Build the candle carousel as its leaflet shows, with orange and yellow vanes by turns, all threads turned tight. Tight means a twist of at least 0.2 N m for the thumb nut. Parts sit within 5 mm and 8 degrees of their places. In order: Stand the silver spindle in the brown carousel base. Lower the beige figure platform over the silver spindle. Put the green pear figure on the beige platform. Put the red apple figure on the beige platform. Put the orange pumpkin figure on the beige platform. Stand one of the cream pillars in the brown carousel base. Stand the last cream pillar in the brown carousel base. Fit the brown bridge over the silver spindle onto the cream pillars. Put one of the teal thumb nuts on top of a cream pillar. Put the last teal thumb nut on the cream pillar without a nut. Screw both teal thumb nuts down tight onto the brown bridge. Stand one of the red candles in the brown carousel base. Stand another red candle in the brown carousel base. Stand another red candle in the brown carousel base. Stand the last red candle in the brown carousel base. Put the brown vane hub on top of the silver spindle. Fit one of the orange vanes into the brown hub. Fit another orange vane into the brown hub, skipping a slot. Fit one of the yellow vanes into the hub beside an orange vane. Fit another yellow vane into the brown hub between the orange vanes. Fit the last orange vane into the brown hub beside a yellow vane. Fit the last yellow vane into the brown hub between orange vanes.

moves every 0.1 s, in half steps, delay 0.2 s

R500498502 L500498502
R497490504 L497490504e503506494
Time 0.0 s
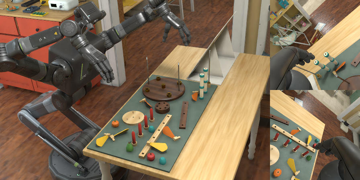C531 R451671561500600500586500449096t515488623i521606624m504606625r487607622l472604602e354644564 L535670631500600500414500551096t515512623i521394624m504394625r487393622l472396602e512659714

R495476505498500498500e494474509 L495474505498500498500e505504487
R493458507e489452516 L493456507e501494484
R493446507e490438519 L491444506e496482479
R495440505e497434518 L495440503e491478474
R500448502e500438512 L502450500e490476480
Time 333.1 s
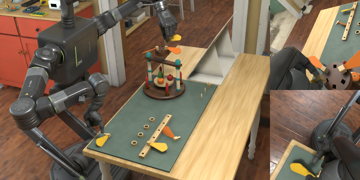C531 R443729541531590469421543544015t515526624i516568625m506543574r490540566l478539560e383682515 L525671641503600502461499592001t515465624i516444625m507455563r490457556l478459551e502645736

hold
L498502500500498498500
L498506498501498496500
L498508500501498496500
L500508502499498496500
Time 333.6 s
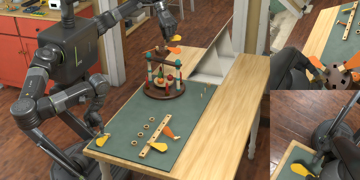C531 R443729541530590468421543544015t515526624i516568625m506543574r490540566l478539560e383682515 L525671641504600503461499592001t515465624i516444625m507455563r490457556l478459551e502645736

L500510502
L498510502
hold
L500500500
hold
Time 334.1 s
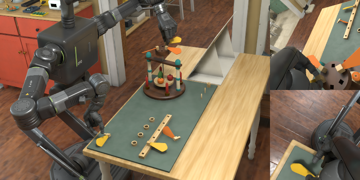C531 R443729541530590468421543545015t515526624i516568625m506543574r490540566l478539560e383682515 L526674641506600502460500592001t515465624i516444625m507455563r490457556l478459551e502646737

L498498502
R498500500 L498500502
R503512496 L498504502
R508524491t500502500i499497500 L500508502
R510528490t500504500i500495500 L500512502
R510528492i500495500 L500512500
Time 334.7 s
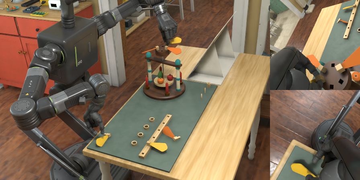C531 R444731540530590468421543545015t515526624i516568625m506543574r490540566l478539560e383683515 L526675641506600502460501592001t515465624i516444625m507455563r490457556l478459551e502647737

R505516497t500503501i500495500 L500506500
Rt500503500i500495500
Rt500504500i501495500 L498500502
Rt500505500i501494500
R500498500i501494500
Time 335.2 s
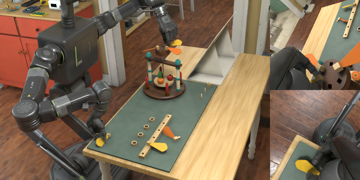C531 R445735539530590468421542545006t515531624i515560626m506543574r490540566l478539560e384685515 L526677641506600502460501592001t515465624i516444625m507455563r490457556l478459551e502648737

Rt500504500i500494500
Rt500505500i501495500
Rt500505500
Rt500501500
Rt500505498i501492498m500500499r500500499
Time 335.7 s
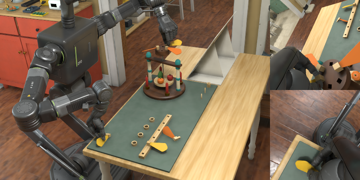C531 R445735538530590468421543545000t515537625i517553626m506543574r490540566l478539560e384685515 L526677641506600502460501592001t515465624i516444625m507455563r490457556l478459551e502648737

Rt501510496i502487495m500500497r500500497l501500497
Rt501514495i502484494
Rt502516494i502488495m500500497r500500497
R498496502t502516494i501490496m500500497r500500497l501500498
R498480502m500500497r500500497l501500498
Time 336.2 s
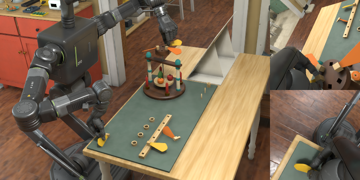C531 R445735538530590468421543545000t515536625i517548625m506543572r490540564l479539557e384685515 L526677641506600502460501592001t515465624i516444625m507455563r490457556l478459551e502648737

R498464500m500500497r500500497l500500498
R500456500t503516495m500500497r500500497l500500498
R500460502e505476495
R500474502m500500497r500501498l500501498 Le498494500
hold
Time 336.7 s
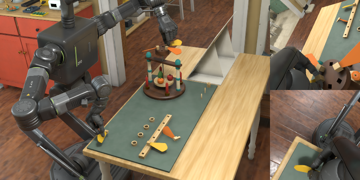C531 R445728539531590468421543544000t514536624i517548625m506543566r490540559l479539554e384681515 L526677641506600502460501592001t515465624i516444625m507455563r490457556l478459551e502648737

R498498500 Lt502486495i502512496l500499500
Rt504516494i502491496m500501498r500501499l500501499
Rt504520492i502488495 Lt502489497i502509497
Rt505525490i503484493m500501499r499501499l500501499 Lt501497499i501504499l500501500
Rt505525489i503483492r499501499 Lt500501500i500500499
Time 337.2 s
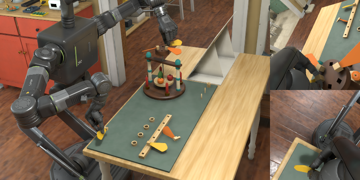C531 R445726538531590468421543545000t515536624i517548625m506544563r490541557l478541552e384680514 L526677641506600502460501592000t515465624i516443625m507455563r490457556l478458551e502647738

Lt500502500i499499499
Rt505523490i504481491r500502499 Lt500502500i499498500
Rt505521491i503479490 Lt500502500
hold
Li500498500m500500502r500501502l501500501
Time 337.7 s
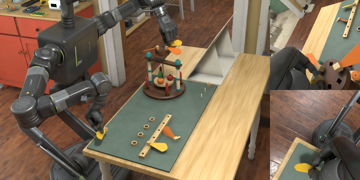C531 R445726538530590468421543545000t515539623i517551625m506545563r490543556l478542551e384680514 L526677641506600502460500592005t514468624i516441625m507455563r490457556l477459551e502647738

R501496504 L498494502i500497500m500501507r500502506l501501505
R512488512500498498500 L498478502m500500505r500501504l501501504
R526478525500498492500e531486500 L496460499t500503500i499496500m500500503r500502506l501502504
R543464543497496483500e541478498 L493452493502496502500t500504501i499496500m500502504l501502503
R557454556494494477500e555474500 L494454480505492505500m500502504l501501503
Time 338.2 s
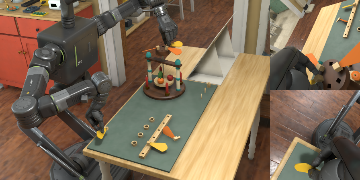C531 R446725539531590468421543544000t515539623i517550625m506545563r490543556l478542551e386680514 L526676641506600502460500592007t514469624i516438625m507456568r490458560l478460555e502647737

R564450561493494470500e560478503 L492464458508484512500t501502500m500500505r500500502
R565448563493492464500e560482507 L488476433511474516500m500500502r500500502
R562450561491492460500 L487490418517468519500m499499502l500500501
R562448561492490456500 L486498414520462522500
R562450561490490455500 L485506416524460523500l500499501e506456373
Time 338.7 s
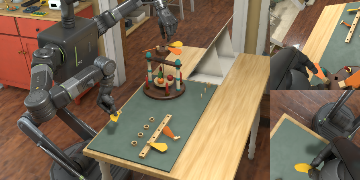C531 R462714553552578466431562538000t515539623i517550625m506545563r490543556l478542551e400675515 L524666633497600508450492586012t515473624i515433625m507457573r490460565l479462558e505638725

R562452561490492455500 L489508419526460521500e496464369
R562452561490492457500 L489512419527460519500e489476364
R563452563488492457500 L485518418529462520500e482490358
R563452563487492459500t506522491 L480524425526468515500e478502370
R565450563489492461500 L476530434522476512500e477514388
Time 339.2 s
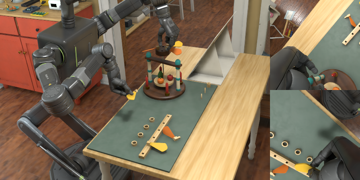C531 R483698571583545466462589525000t515539623i517550625m506545563r490543556l478542551e420672522 L520668608468591526426459554013t515473624i515433625m506457574r490460566l479461559e505627682

R565450563492494466500 L477532459517484507500e483518428
R562452559493496472500 L481528484509490504500e493512464
R550462548494498480500 L490516500
R532474535496498489500 L497504504500498500500
R515484517
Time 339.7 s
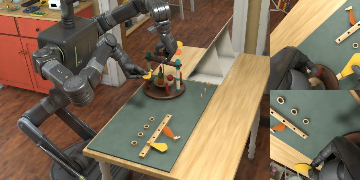C531 R500685587593515467490598516000t515539624i517550625m506545563r490543556l478542551e438668533 L514676596456583533423445533013t515473624i515433625m506457574r490460566l479461560e502630666

hold
R498498500
hold
L497498504
L493500505500500492500
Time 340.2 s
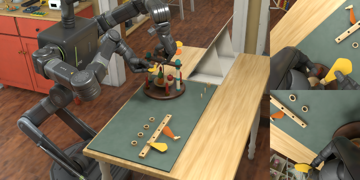C531 R504682590594512468493599515000t515539624i517550625m506545563r490543556l478542551e440667534 L514676596455583533423446533013t515473624i515433625m506457574r490460566l479461560e502630666

L489502506497498485500
L485506505497498483500
L484510507497498483500
Rt507522491 L486516510
R500498502 L490520512t500498500i500503500
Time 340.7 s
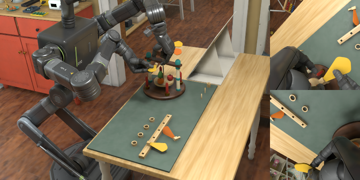C531 R504682590594512468493599515000t515539624i517550625m506545563r490543556l478542551e440667534 L512677597464588531417454533013t515473624i515433625m506457574r490460566l479461560e502627669

L495514507t500496500i501505500
Li501505500
Lt500497500i501506500
Lt500497500i500505500
Lt500497500i500505500
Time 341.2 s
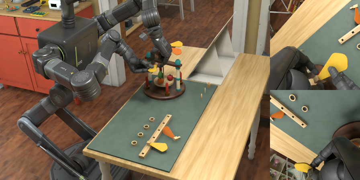C531 R504682590594512468493599515000t516539624i517550625m506545563r490543556l478542551e440667534 L511681598466589531416457533007t515469624i516438626m506457574r490460566l479461560e503628671

Lt499497500i500506500
Lt500499501i500501500
Lt500496499i501506498m500500499
Lt501490497i502510496m501500497r500500497l500500497
Lt501486495i502514494
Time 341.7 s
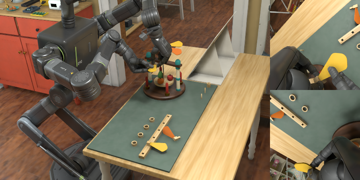C531 R504682590594512468493599515000t516539624i517550625m506545563r490543556l478542551e440667534 L511681598466589531416456533003t515467625i516443626m506457574r490460566l479461560e503628671

Rt505517493i502484493 Lm500500497r500500497l501500497
Rt502506498i501495498 Lt501485495i502515495m500500497r500500497l501499498
Rt499500500i499500500 Lm500500497l501499498
Rt499499500i497501500 Li503515495m500500497r500500497l500500498
Rt500498500i499501500 Lm500500497r500500497l500500498
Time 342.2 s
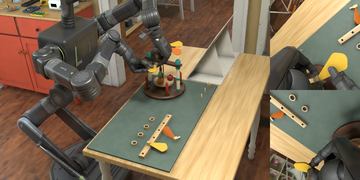C531 R504682590594512468493599515000t517538624i519552626m506545563r490543556l478542551e440667534 L511681598466589531416456533001t515466624i516444626m506456570r490460562l479460555e503628671

Rt500498500i499502500
Rt501495500i499509500m500500502r500499501l500499501 Li502515494m500500497r500499498l500499498
Rt500493500i497518500m500499506r500499502l500500503
R495498503i498511499r500498506l500499503
R480496508t499499500i499504499r500499504l501498506 Lt503486496m500499498r500499498l500499499
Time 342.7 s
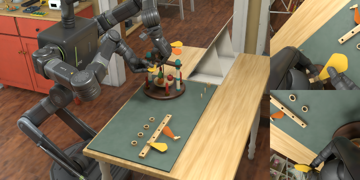C531 R504682590594512468493599515002t516533624i517556626m506545564r490543556l478541552e440667534 L511681598466589531416456533000t515465624i517444626m506456565r490459558l479459552e503628671

R463494513t500499500i500501500m500500502r500499506
R451492513504502501500m500500502r500499505l500500503e495478495
R446492504507504505500t500499500m500500502r500499503l500500502e484466487 Lr499498499
R445496481517508509500m500500502r500500502e463480471
R447500457528512515500m500500502 L499498504500500498500
